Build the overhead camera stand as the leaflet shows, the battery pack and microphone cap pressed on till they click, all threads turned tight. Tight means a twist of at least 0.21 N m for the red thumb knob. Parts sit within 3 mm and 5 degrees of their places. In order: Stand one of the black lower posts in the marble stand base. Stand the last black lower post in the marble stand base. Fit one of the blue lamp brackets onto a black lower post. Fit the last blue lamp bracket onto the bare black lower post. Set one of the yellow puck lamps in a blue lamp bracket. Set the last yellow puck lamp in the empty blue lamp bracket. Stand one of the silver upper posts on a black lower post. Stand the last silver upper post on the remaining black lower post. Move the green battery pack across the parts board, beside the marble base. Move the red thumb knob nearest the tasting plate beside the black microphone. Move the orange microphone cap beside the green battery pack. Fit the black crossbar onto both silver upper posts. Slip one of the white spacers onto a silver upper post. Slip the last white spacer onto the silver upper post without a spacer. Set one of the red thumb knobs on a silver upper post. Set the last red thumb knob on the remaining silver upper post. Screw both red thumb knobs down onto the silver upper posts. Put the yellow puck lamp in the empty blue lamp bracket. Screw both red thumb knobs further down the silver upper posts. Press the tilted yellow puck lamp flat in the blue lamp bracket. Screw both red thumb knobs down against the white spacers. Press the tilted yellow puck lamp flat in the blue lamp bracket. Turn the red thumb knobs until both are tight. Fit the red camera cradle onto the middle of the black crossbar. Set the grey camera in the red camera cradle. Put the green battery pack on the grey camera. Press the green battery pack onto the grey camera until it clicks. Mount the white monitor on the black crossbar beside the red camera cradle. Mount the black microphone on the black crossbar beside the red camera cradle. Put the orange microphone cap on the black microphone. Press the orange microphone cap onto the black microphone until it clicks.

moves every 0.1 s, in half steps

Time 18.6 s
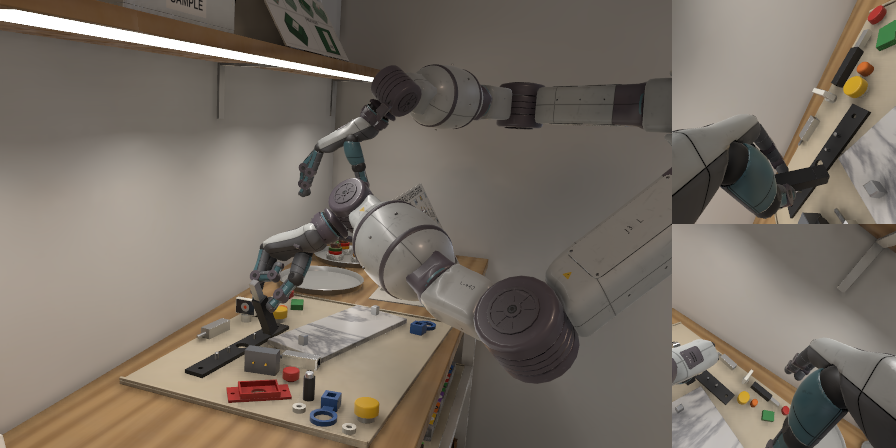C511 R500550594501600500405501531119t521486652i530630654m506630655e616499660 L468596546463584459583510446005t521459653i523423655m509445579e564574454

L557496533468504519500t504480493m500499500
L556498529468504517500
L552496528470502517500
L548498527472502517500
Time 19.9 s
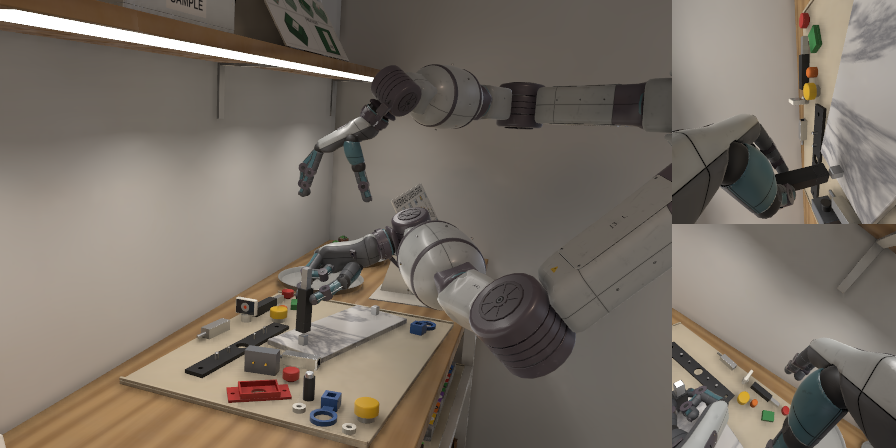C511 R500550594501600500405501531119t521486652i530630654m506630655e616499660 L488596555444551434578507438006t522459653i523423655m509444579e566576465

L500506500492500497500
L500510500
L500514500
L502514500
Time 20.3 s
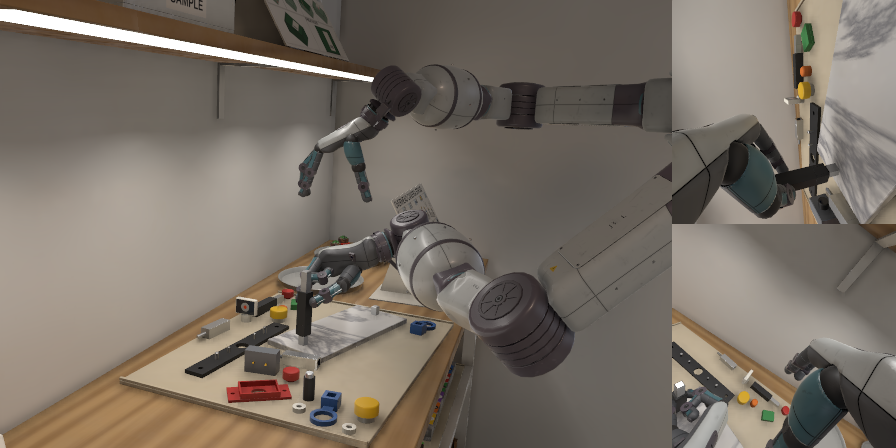C511 R500550594501600500405501531119t521486652i530630654m506630655e616499660 L488598555445549433579504438006t522459653i523423655m509444579e566576466

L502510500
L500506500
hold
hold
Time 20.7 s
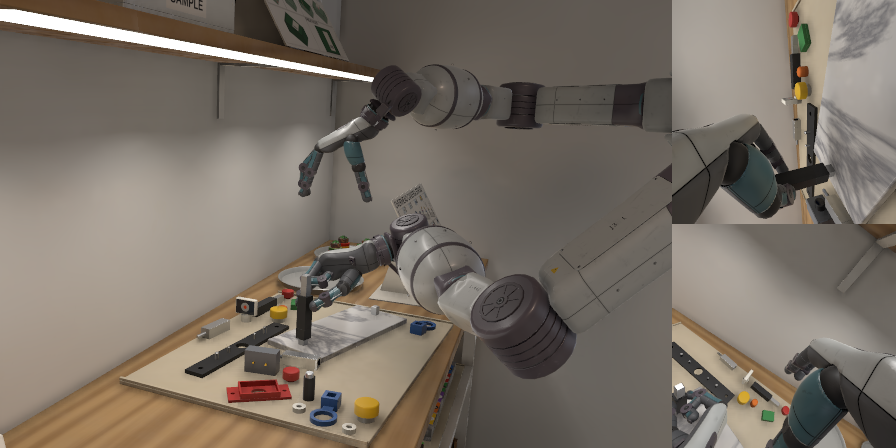C511 R500550594501600500405501531119t521486652i530630654m506630655e616499660 L488599555445549433579504438006t522459653i523423655m509444579e566576466

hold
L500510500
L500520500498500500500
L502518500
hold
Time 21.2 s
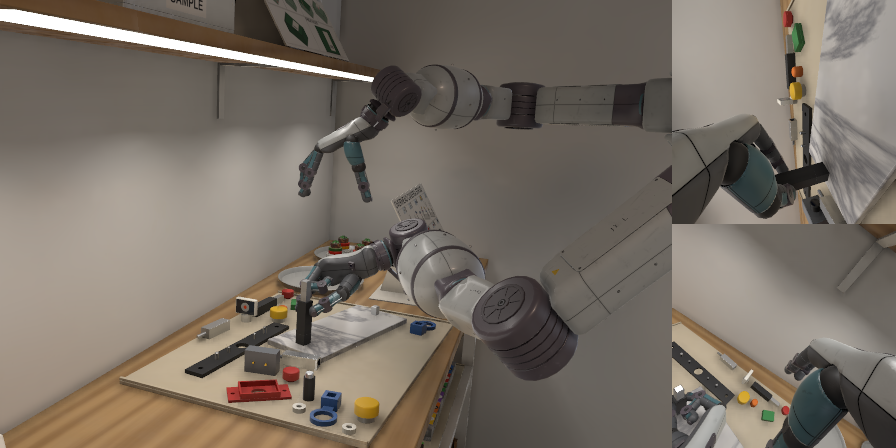C511 R500550594501600500405501531119t521486652i530630654m506630655e616499660 L488602555445549432579503438006t522459653i523423655m509444579e567577466

hold
hold
L500502500t502485496i502515496
L500504500498502500500t501495499i501505499
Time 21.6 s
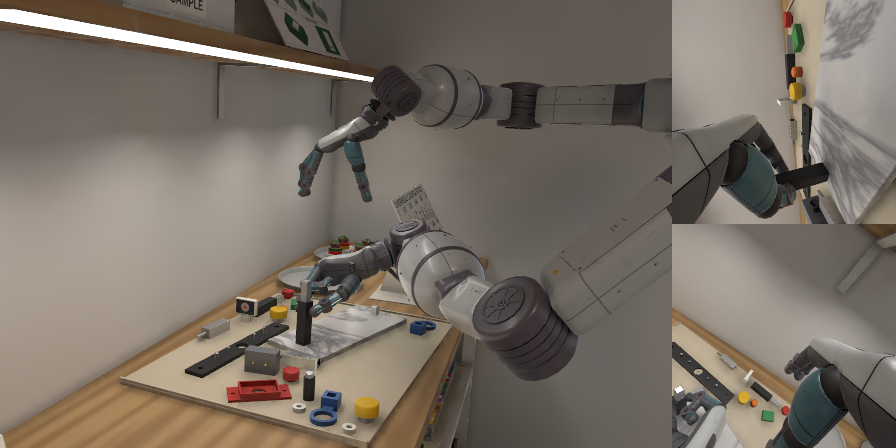C511 R500550594501600500405501531119t521486652i530630654m506630655e616499660 L488602555445549432579503438006t522459653i523423655m509444579e567577466

L500504500t500501500i500500499
Li500500499
Lt500501500i500499500
L500498500
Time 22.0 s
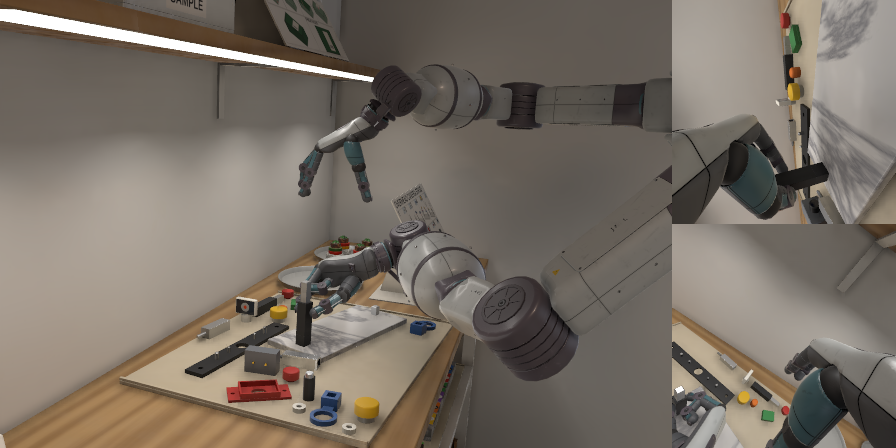C511 R500550594501600500405501531119t521486652i530630654m506630655e616499660 L488603555444548432578503438009t522461653i523421654m509444579e567577466

L505488505t501503500i500498500
L512478512t500507500i499495500m500501503
L529472528i499494500m500500507
L546474539t499504500i499497500m500500507e502498533
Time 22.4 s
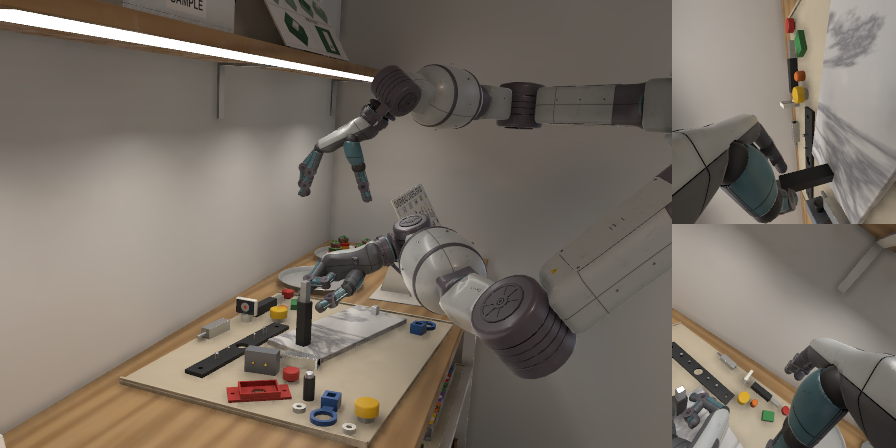C511 R500550594501600500405501531119t521486652i530630654m506630655e616498660 L491599558444548433578503437016t522467653i523416655m509445582e567577468

L565472546i500501500m500499506e507500540
L574470540i500502500m500500503e510506534
L572470497i500501500m500500503e511510496
L558470450m500500503e506512454
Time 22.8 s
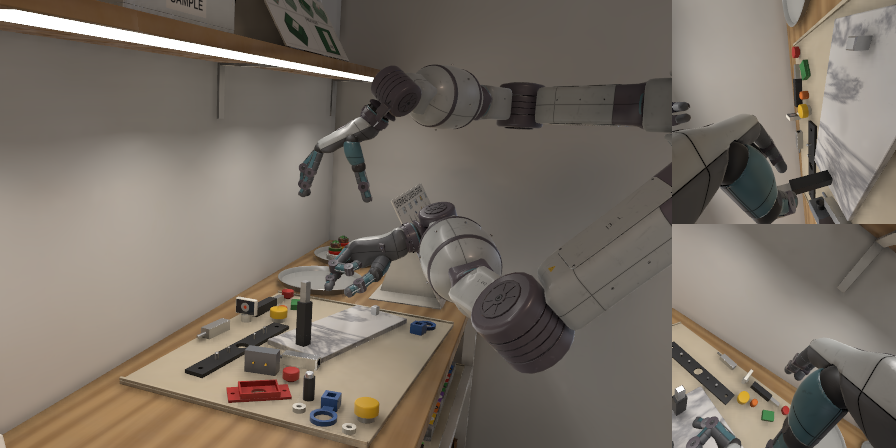C511 R500551595501600499405501531119t521486652i530630654m506630655e616499660 L505594564444548433578503437018t522468653i523416655m509444588e569578472

L536470425e500506433
L522482425m500500502e500504435
L511488441m500500502
L505490460m500501502
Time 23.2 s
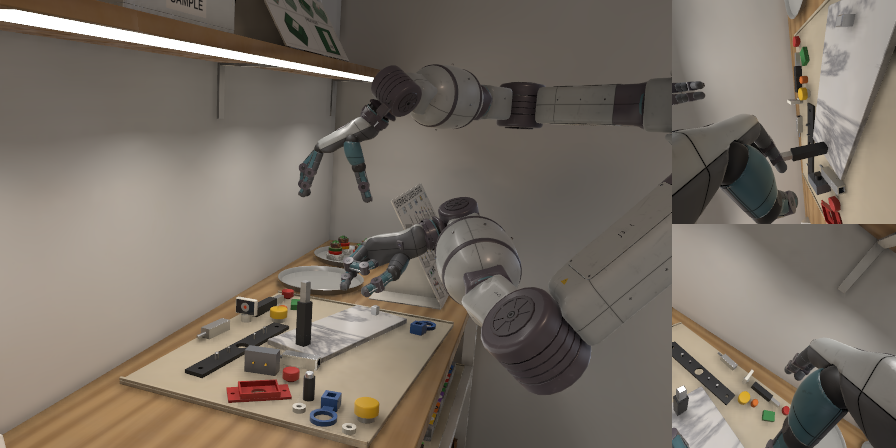C511 R500550594501600500405501531119t521486652i530630654m506630655e616499660 L511589550444549433577503437018t522468653i523416655m509445591e569579459

L502496480
hold
hold
hold
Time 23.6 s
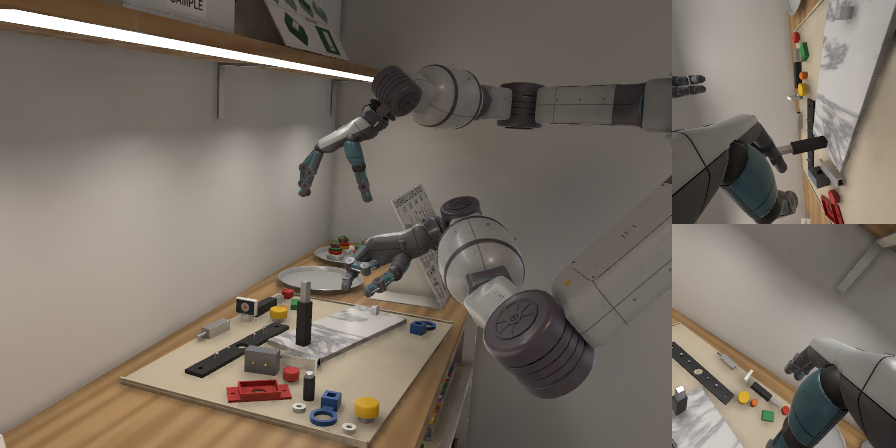C511 R500550594501600500405501531119t521486652i530630654m506630655e616499660 L511588548444548433578503437017t522468653i523416655m509445592e569579457

hold
hold
B500498500
B500493500
B500488500
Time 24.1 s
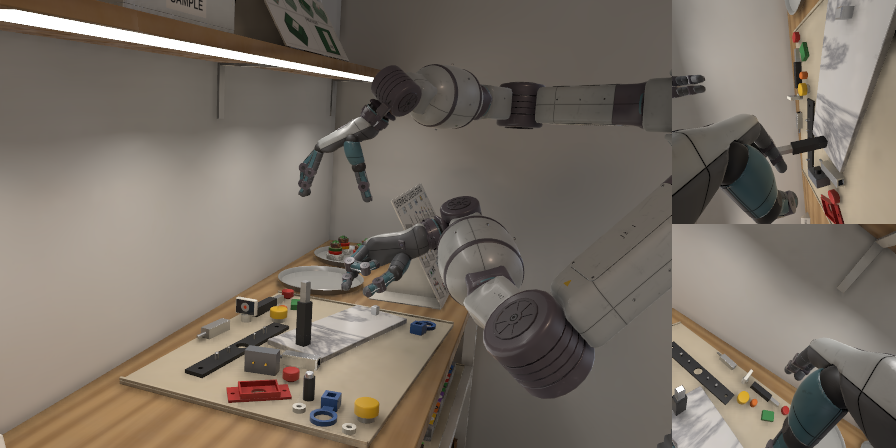C511 R500550595501600500405501531119t521486652i530630654m506630655e616498661 L512588548444548433578503437017t522468653i523416655m509445592e570579458

B499483500
B499479500
B499475500
B499472500
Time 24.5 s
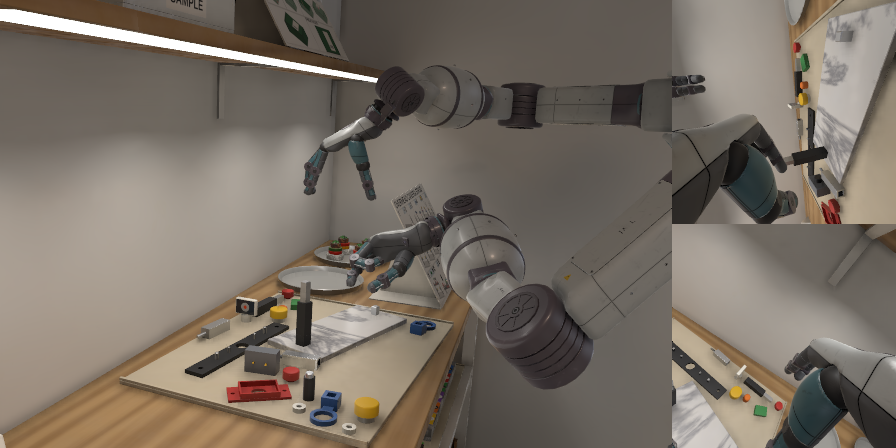C511 R503550603501600500405501531119t521486652i530630654m506630655e619498669 L515588556444548432578503437017t522468653i523416655m509445592e572579466

B499469500
B499466500
B499464500
L502500502 B499462499
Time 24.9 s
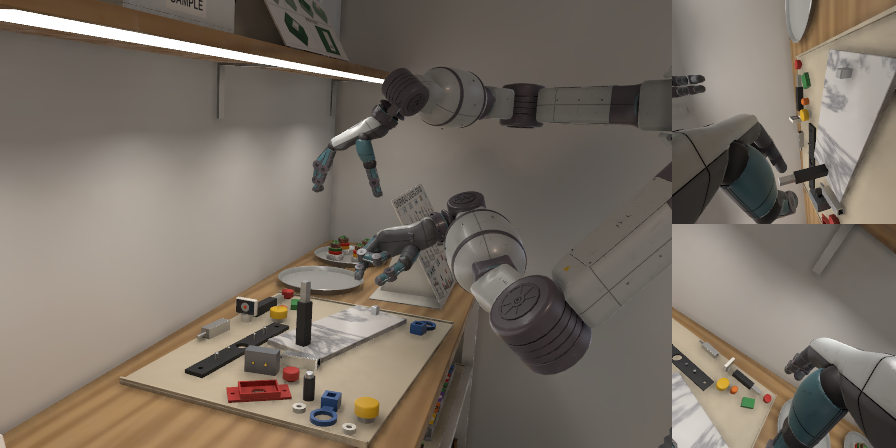C511 R508550616501600500405501531119t521486652i530630654m506630655e624498682 L519588570444548432578503437017t522468653i523416655m509445592e577579479

B499462499
B499462500
B499462500
B499463500
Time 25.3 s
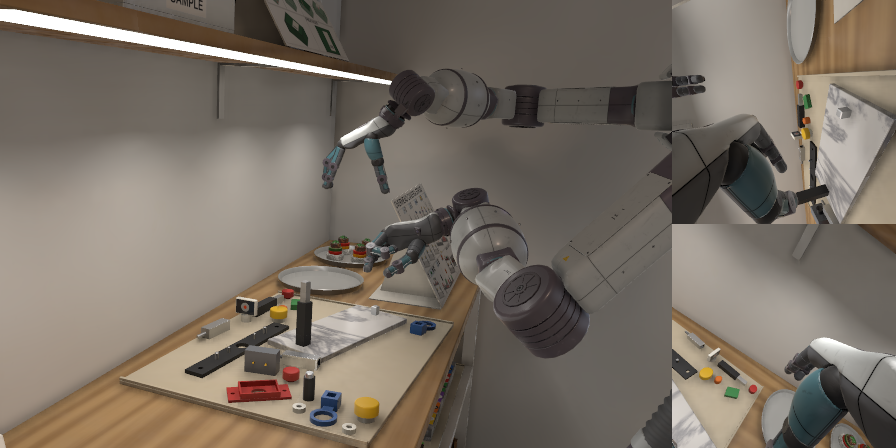C511 R513550632501600500405501532119t521486652i530630654m506630655e630499697 L525588585444548433578503437017t522468653i523416655m509445592e583579495

B499465500
B499468500
B499471500
B499474500
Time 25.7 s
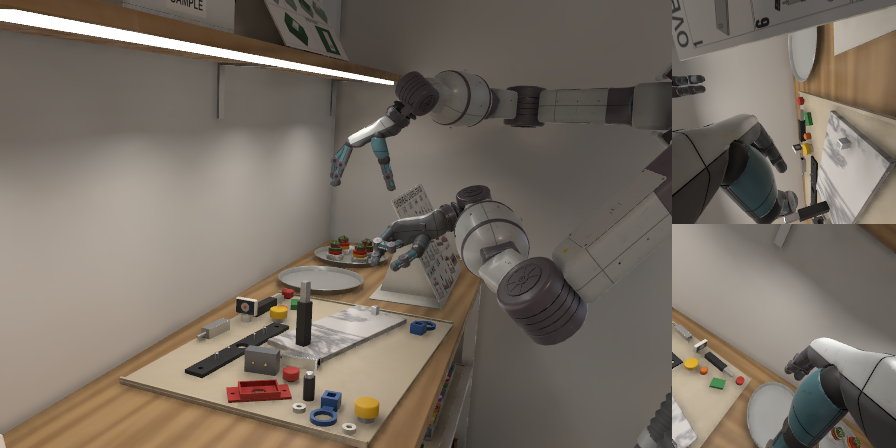C511 R518550645501600499405501532119t521486652i530630654m506630655e634499710 L530588599444548432578503437017t522468653i523416655m509445592e587579508

B499478500
B499482500
B499487500
B500491500
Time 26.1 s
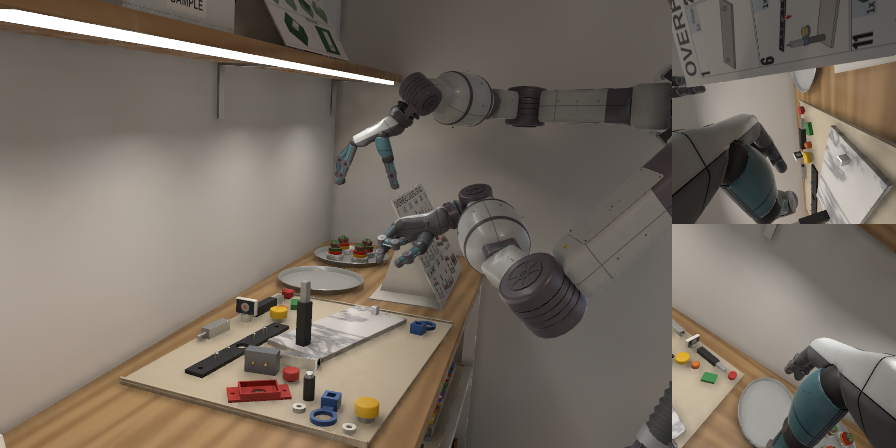C511 R521550653501600499405501532119t521486652i530630654m506630655e637499718 L533588606444548432578503437017t522468653i523416655m509445592e590579515

hold
hold
hold
hold
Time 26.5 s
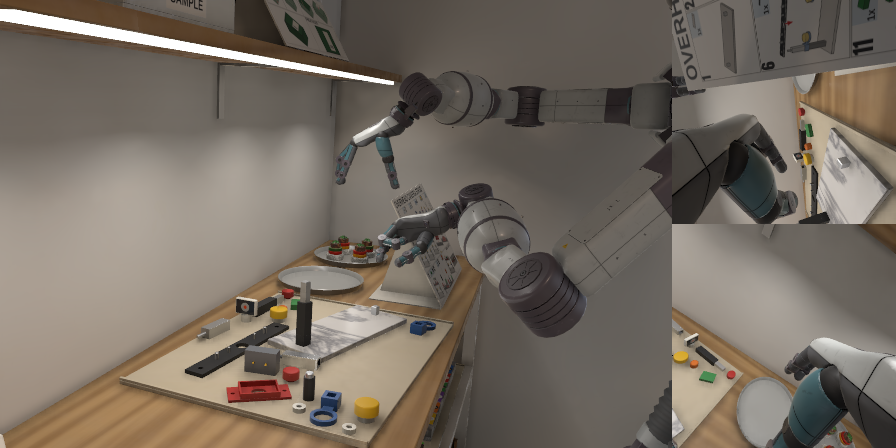C511 R521550653501600500405501532119t521486652i530630654m506630655e637499719 L533588607444548433578503437017t522468653i523416655m509445592e591579516

hold
hold
hold
hold
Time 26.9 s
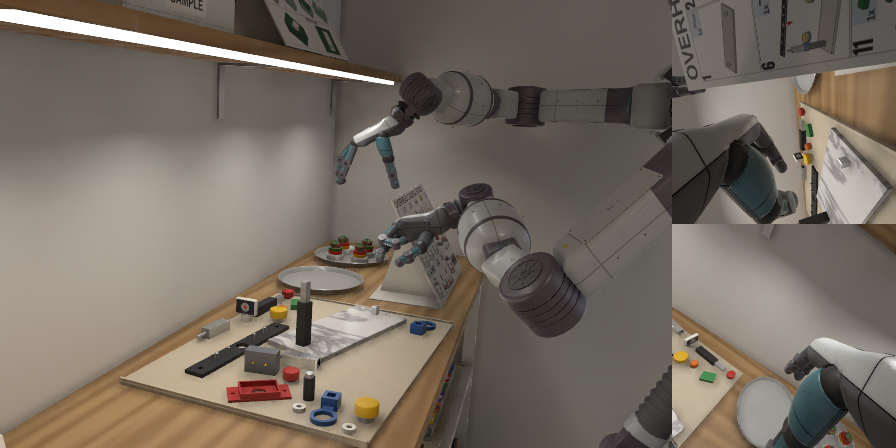C511 R521550654501600500405501532119t521486652i530630654m506630655e637498719 L533588607444548433578503437017t522468653i523416655m509445592e591579516

hold
L487504494502498498500t500502500i500499500
L472508487
L451512477505496495500i500499500
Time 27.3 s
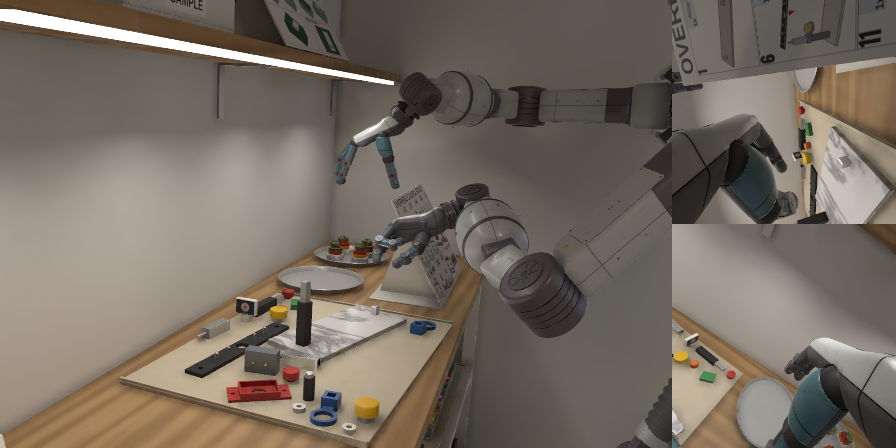C511 R521550653501600500405501532119t521486652i530630654m506630655e637498719 L530589605445549432579503438019t521469653i523415655m509445592e590579515

L434518470507496493500i500499500
L417522463509494494500
L410526461512494492500e489486474
L402526468514492490500e484484485
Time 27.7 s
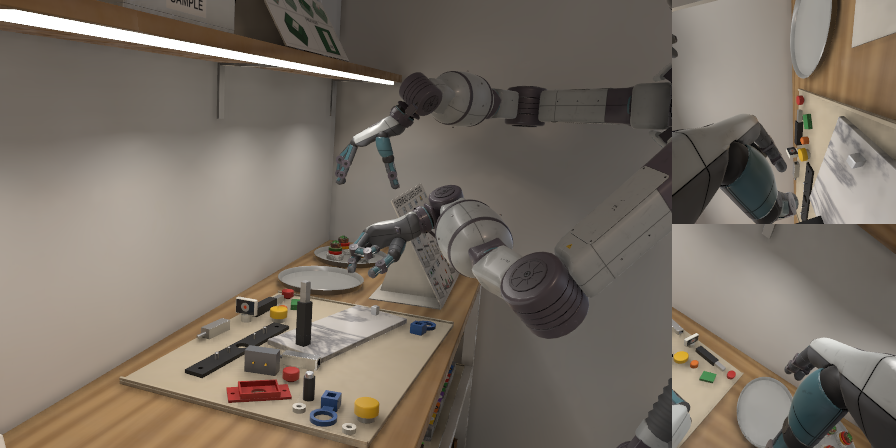C511 R521550653501600500405501532119t521486652i530630654m506630655e637499719 L514594598451556433581502442020t521470653i523414655m509445592e589577511

L398526479514492490500e484484501
L398530500514492492500e484484523
L397528516516492493500
L401528531516494493500
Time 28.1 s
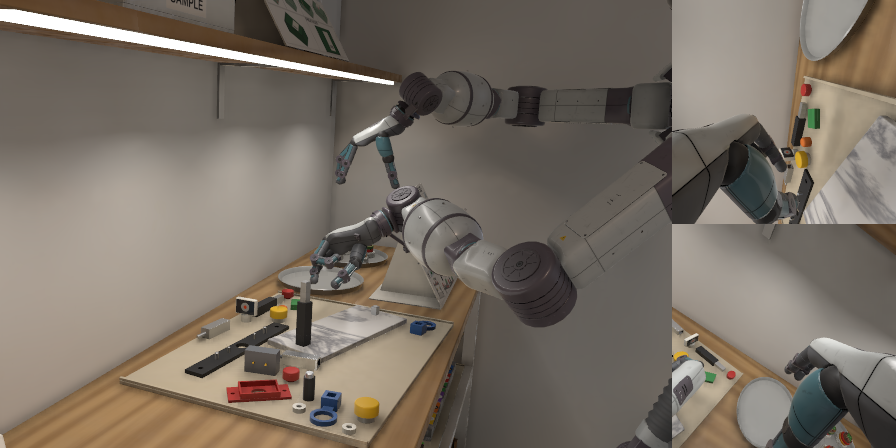C511 R521550653501600500405501532119t521486652i530630654m506630655e637498719 L493600597460566436586502448020t521470653i523414655m509445592e585574516

L405530542514494492500
L409528551514494492500
L415524556516494493500
L425522555513494494500
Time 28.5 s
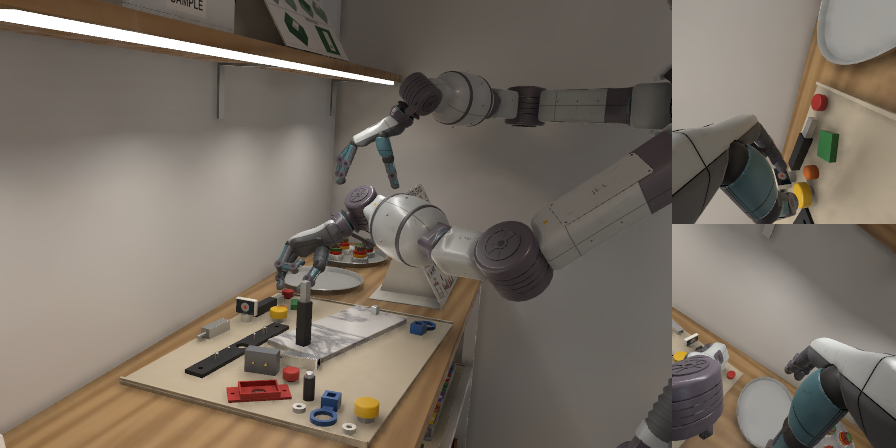C511 R521550653501600500405501532119t521486652i530630654m506630655e637498719 L474606606469574440589500454020t521470653i523414655m509445592e581568534

L438520552511496496500e481456580
L454514542509498498500e485462560
L468508529506500499500e492472541
L485504516
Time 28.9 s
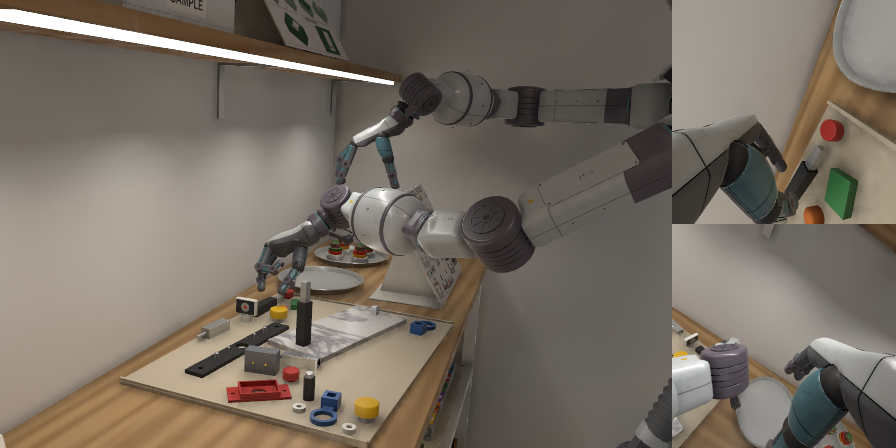C511 R521550654501600500405501532119t521486652i530630654m506630655e637499719 L464610615473578443590500457020t521470653i523414655m509445592e578559548

hold
hold
hold
hold
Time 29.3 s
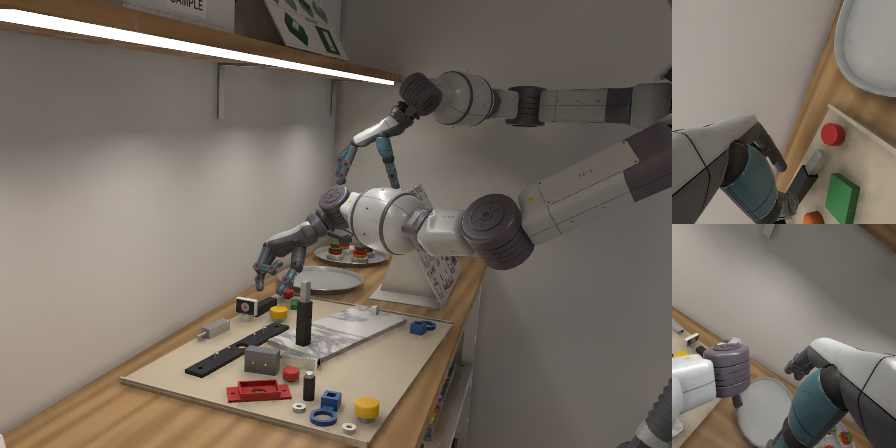C511 R521550653501600500405501532119t521486652i530630654m506630655e637499719 L463610615472578444590501456020t521470653i523414655m509445592e578559549

hold
hold
L498500502
hold
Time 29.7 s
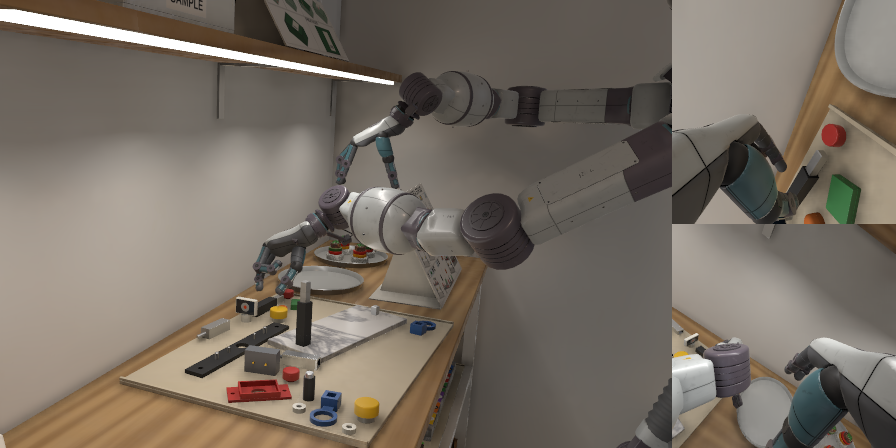C511 R521550653501600500405501532119t521486652i530630654m506630655e637499719 L463610616472578444590501456020t521470653i523414655m509445592e578559549

hold
hold
L502510500502500500500
L502520500
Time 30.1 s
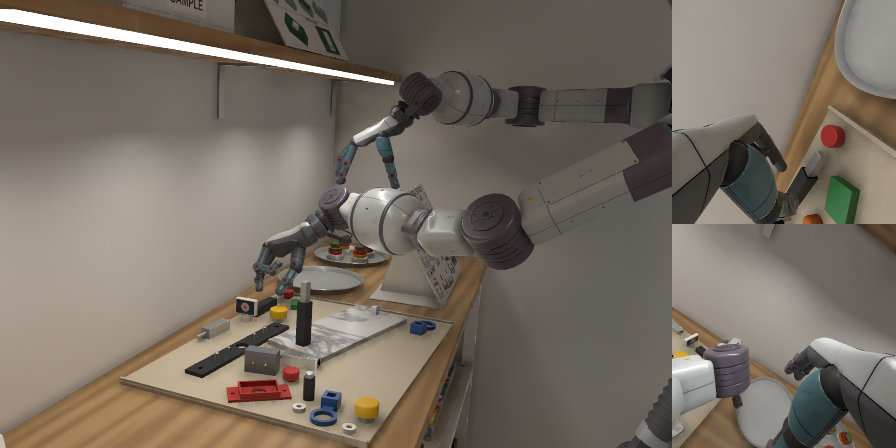C511 R521550654501600500405501532119t521486652i530630654m506630655e637498719 L463611616472579445590501456020t521470653i523414655m509445592e578559549

L502532498
L502534500t500499500i500502500
L502532500t500495500i500505500
L502524502i500505500
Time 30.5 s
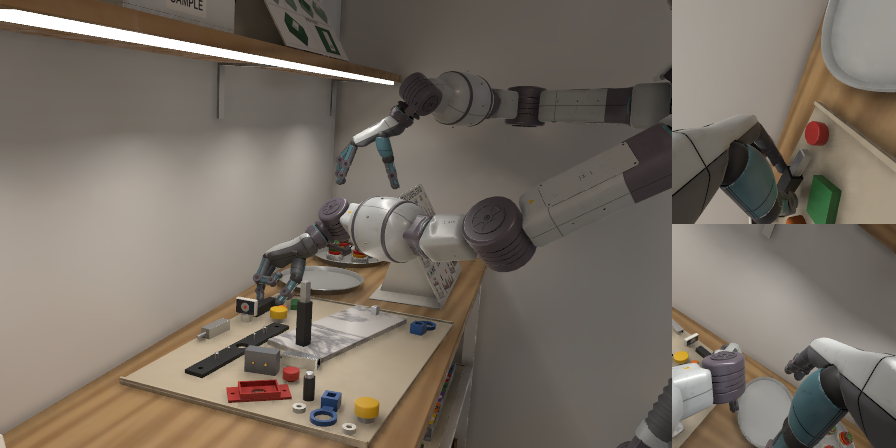C511 R521550654501600500405501532119t521486652i530630654m506630655e637499719 L463618616472579445590501456016t522467653i523417655m509445592e579560551

Lt500496500i501506500
Lt500497500i501506500
L500500500t500497500i501506500
Lt500496500i500500499
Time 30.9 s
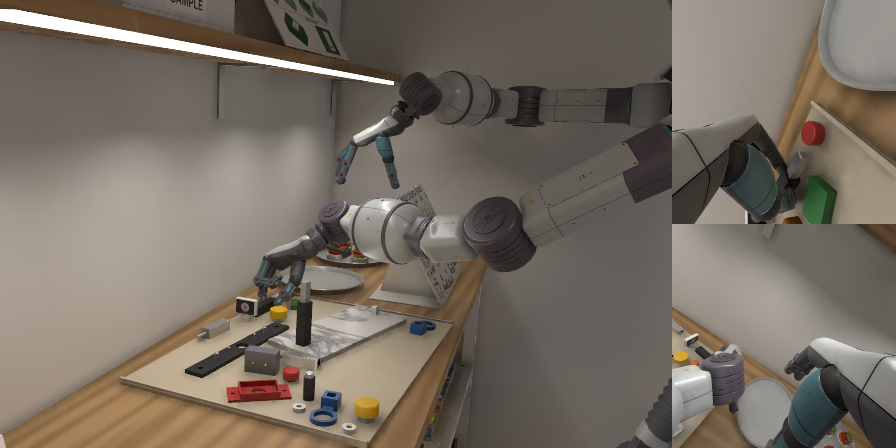C511 R521550653501600500405501532119t521486652i530630654m506630655e637498719 L463619616472579445590501456009t522463653i524423655m509445592e579561551

Lt500499500i500499500
L500498500t500494498i501509498m500500499
L500486500t501487496i502518495m500501496
L500474500t502480494i504522493
